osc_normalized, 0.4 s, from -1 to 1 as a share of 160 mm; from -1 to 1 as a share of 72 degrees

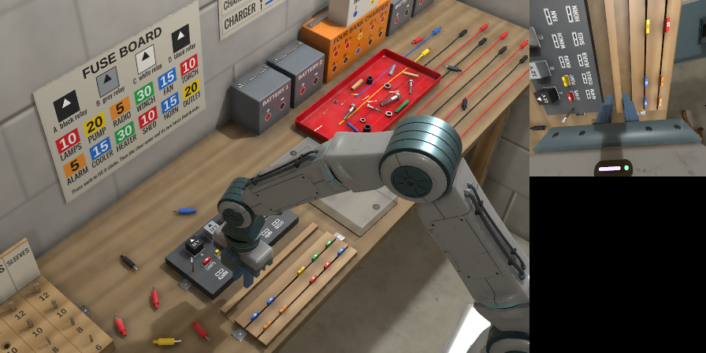R 564 79 66, 1 0 -100, -99 14 -1, 18. Base. Camera 124 705 1150, 37 -59 -72, -84 -54 1

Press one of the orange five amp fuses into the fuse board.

[-0.433, 0.221, -0.051, 0.000, 0.000, 0.000, 0.67, 0.000, 0.000, 0.000]
